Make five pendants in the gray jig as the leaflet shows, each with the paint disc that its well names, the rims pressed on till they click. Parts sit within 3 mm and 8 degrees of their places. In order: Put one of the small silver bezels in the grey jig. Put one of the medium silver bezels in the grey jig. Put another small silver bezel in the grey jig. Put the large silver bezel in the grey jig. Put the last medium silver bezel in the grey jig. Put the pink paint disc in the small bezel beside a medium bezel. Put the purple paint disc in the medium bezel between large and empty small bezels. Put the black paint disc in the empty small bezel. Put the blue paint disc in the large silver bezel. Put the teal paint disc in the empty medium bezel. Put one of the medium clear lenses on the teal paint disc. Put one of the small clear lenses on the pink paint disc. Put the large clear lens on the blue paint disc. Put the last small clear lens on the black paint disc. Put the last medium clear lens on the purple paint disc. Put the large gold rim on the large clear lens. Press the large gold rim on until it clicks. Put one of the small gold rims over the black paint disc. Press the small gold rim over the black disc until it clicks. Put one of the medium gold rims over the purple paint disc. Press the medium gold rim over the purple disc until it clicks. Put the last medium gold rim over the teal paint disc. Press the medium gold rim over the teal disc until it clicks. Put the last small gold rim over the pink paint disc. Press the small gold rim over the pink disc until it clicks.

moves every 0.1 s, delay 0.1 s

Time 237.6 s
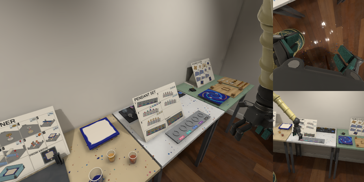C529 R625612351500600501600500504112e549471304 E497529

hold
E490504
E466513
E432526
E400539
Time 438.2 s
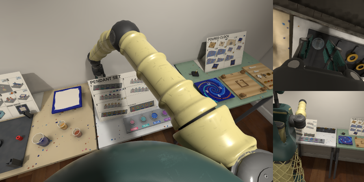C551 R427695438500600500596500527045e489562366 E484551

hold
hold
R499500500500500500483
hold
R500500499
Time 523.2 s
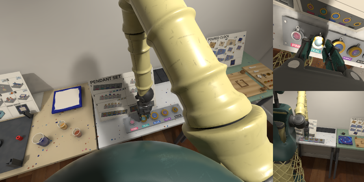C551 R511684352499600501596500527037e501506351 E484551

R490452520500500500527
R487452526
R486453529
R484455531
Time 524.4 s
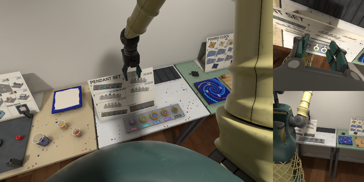C551 R492629390500600500596500527064e544476337 E484551

R477486548
R475500549
R475513548
R477528542
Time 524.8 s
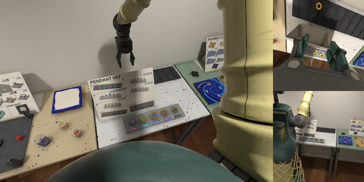C551 R483625411500600500596500527064e542483344 E484551

R480537537e480541531
R483544531
R484549526
R485553522
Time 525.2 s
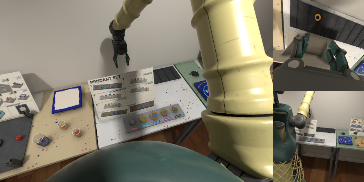C551 R475641426500600499596500527064e534500357 E484551

R486553519
R488554517
R488554516e484549520
R488555516
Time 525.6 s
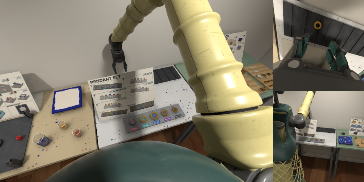C551 R470663435500600500596500527064e525519367 E484551

R488554515500500501500
R489549514
R491541512501500500500
R494529509
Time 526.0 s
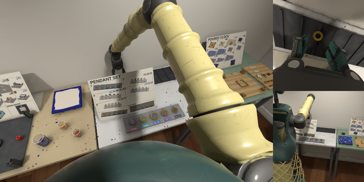C551 R465685441500600498596500527064e519541373 E484551

R496518505
R498508502
R499503500
hold
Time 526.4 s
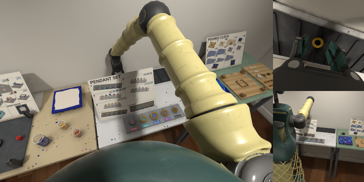C551 R464692444500600499596500527064e516550375 E484551

hold
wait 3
R499503499500500500486
R498507498
R499510499
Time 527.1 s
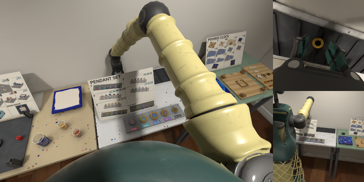C551 R463693444500600500596500527054e516550375 E484551

R499510500
R500508500
R500505500
R500502500
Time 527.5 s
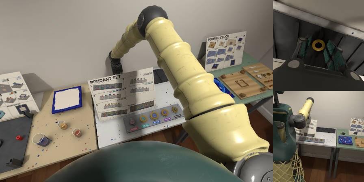C551 R463696443500600500596500527050e515554375 E484551

R500501499
R500500499501500500480
hold
hold
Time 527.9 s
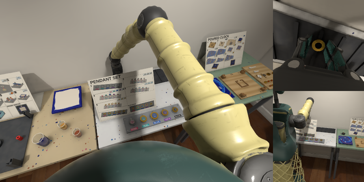C551 R463697443500600500596500527045e515554375 E484551

hold
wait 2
R500500500500500500490
hold
hold
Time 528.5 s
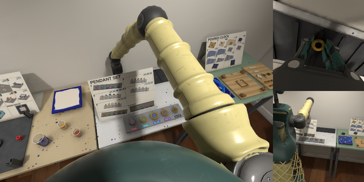C551 R463697443500600500596500527037e515554375 E484551

hold
hold
R500494500
R500487499
R500475499
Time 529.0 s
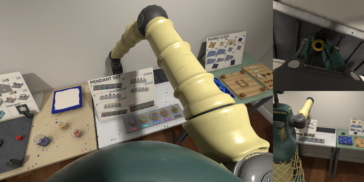C551 R463694443500600501596500527037e515551375 E484551

R501465497e510471496
R502455492
R504450488
R505447484
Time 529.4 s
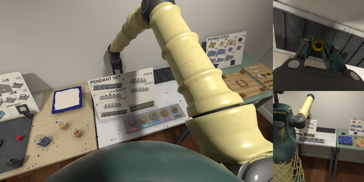C551 R464677440500600501596500527037e519535372 E484551

R506448482
R507448481
R507449480e516457483
R507449479e517458482
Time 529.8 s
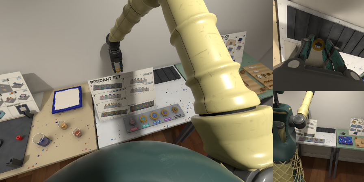C551 R466654432500600501596500527037e524515364 E484551

R507450478e516459480
R508451476
R509452473
R510456468499500499500
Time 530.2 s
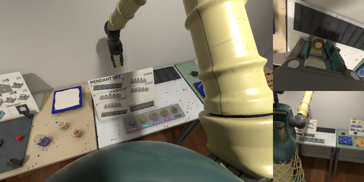C551 R469636424499600501596500527037e529501357 E484551

R511462463
R513472457e516466472
R515482452e516469473
R516496449e510475475
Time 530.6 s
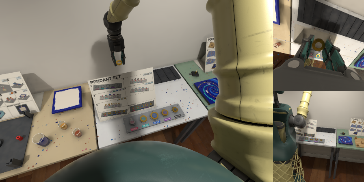C551 R474622407500600501596500527037e535484345 E484551

R516507449e504481479
R515519451
R514527454
R512534459
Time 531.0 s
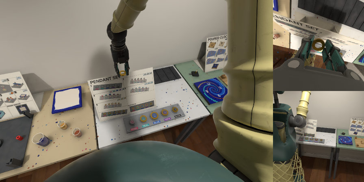C551 R481628384500600501596500527037e535474334 E484551

R511538464
R510542467
R509544470
R508547472
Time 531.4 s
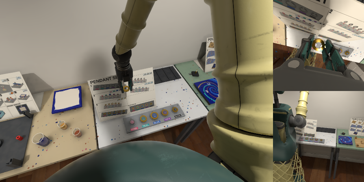C551 R485646369500600500596500527037e523478336 E484551

R508547475
R508547476
R508548475
R508548475
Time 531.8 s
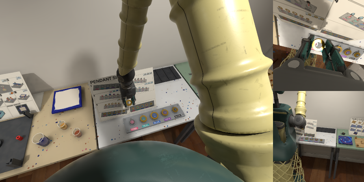C551 R488666358500600500596500527037e506490341 E484551

R507547475500500499500
R506541477
R506534480
R504523486
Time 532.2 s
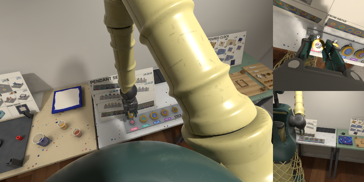C551 R491683350501600500596499527037e491503343 E484551

R503514491
R502506496
hold
hold
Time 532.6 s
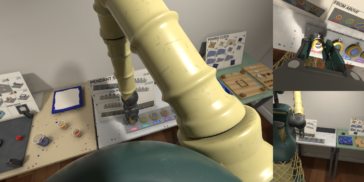C551 R492688346501600500596499527037e484510344 E484551

hold
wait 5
R500504498499500503500
R500509497497500505500
R502512498497500506500
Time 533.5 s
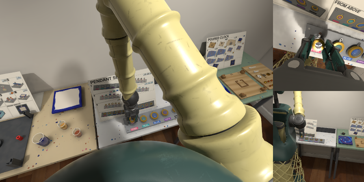C551 R492689346499600499596501527037e486511345 E484551

R502512500498500507500e521512521
R501509500
R500506499
R498503499
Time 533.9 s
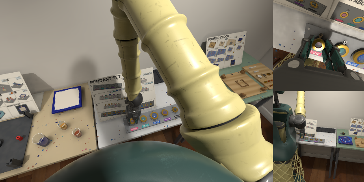C551 R492694346491600497596509527037e493516353 E484551

R498501499500500498500
R498501499501500495500
R498502499502500493500
R498502499502500494500
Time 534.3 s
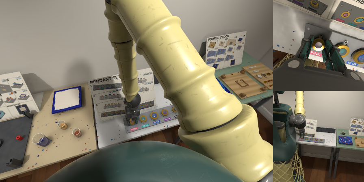C551 R491695345496600497596504527037e488516351 E484551

R499501500502500496500
hold
R500501501500500500500
hold
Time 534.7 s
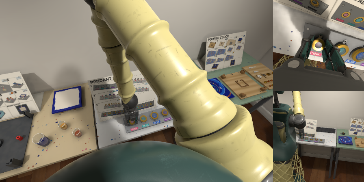C551 R492695346501600500596499527037e480517345 E484551

hold
R500500500
hold
hold
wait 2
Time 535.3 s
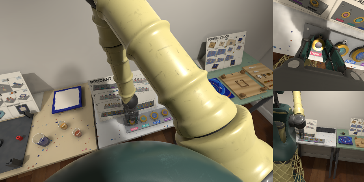C551 R492695346501600499596499527037e480517346 E484551

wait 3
R500500500500500500510
R500500500500500500509
hold
hold
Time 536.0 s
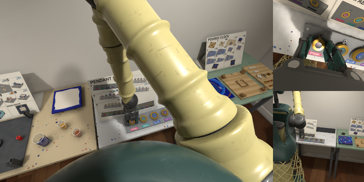C551 R492695346501600499596499527046e480517346 E484551

R500499500
R500495500
R500492500
R500493500500500501500
R500497500501500502500
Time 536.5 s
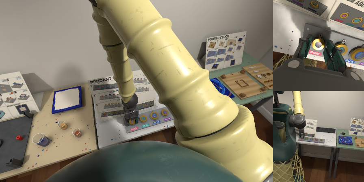C551 R492693346501600499596499527046e481515345 E484551

R500499500
hold
R500500499500500500479
hold
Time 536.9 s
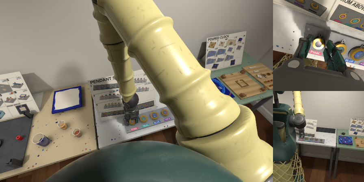C551 R492693346500600500596500527046e482515345 E484551

hold
hold
hold
R500502500
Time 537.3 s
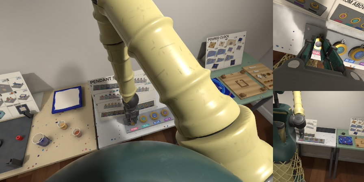C551 R492693346500600500596500527025e482515345 E484551

R500505500
R500507500
R499508500
R499510500
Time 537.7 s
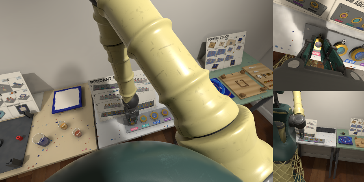C551 R492694346500600500596500527025e481516346 E484551

R499511500
R499512500
hold
hold
R500506500499500500503
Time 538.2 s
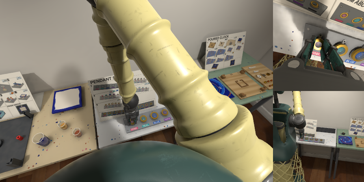C551 R492694346500600501596500527026e480517346 E484551

R500499500
R502484501
R506467501500500500540
R516456502500500500540
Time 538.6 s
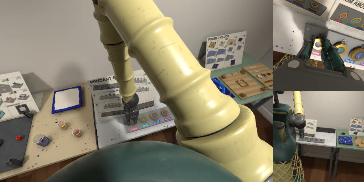C551 R493689345500600500596500527032e486509343 E484551

R525454504500500500540
R531455507500500500540
R533458508499500500540
R531462506499500500528
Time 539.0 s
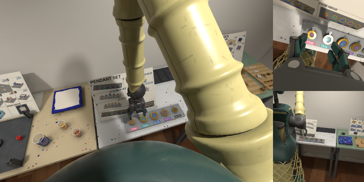C551 R501673348500600501596500527084e500494341 E484551

R527468504
R518477504
R511486502
R504494501
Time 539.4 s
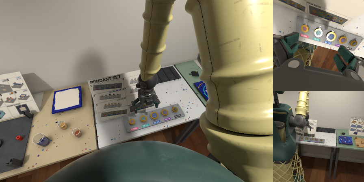C551 R512659350499600500596501527112e520481338 E484551

hold
hold
R500500500
hold
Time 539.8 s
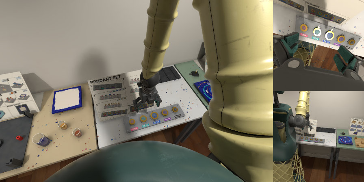C551 R514657350500600500596500527112e523480337 E484551

hold
hold
hold
hold
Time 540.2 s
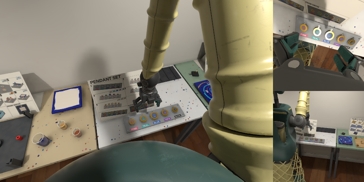C551 R514657350500600500596500527112e523480337 E484551

hold
hold
